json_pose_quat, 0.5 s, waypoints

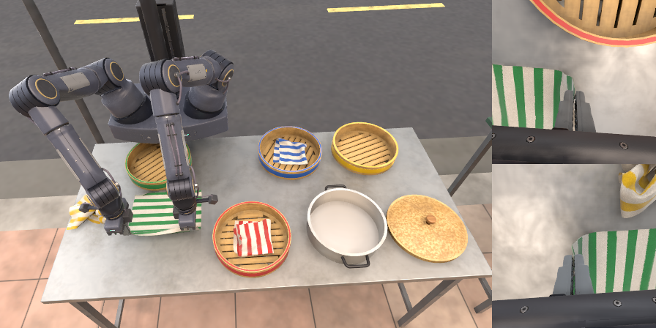R 525 -138 809, -1 0 -100, -100 1 1, 2. L 527 89 809, -1 0 -100, 100 -1 -1, 2. Base. Camera 1113 254 1796, -65 3 -76, 7 100 -2
{"right": {"position": [0.525, -0.138, 0.809], "rotation": [0.004, 0.704, -0.711, -0.002], "gripper": 0.002}, "left": {"position": [0.527, 0.089, 0.809], "rotation": [0.005, -0.712, -0.703, 0.004], "gripper": 0.002}, "base": [0.000, 0.000, 0.000]}

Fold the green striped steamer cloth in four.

{"right": {"position": [0.486, -0.138, 0.832], "rotation": [-0.011, 0.702, -0.712, 0.013], "gripper": 0.005}, "left": {"position": [0.489, 0.089, 0.833], "rotation": [-0.012, -0.711, -0.703, -0.013], "gripper": 0.000}}
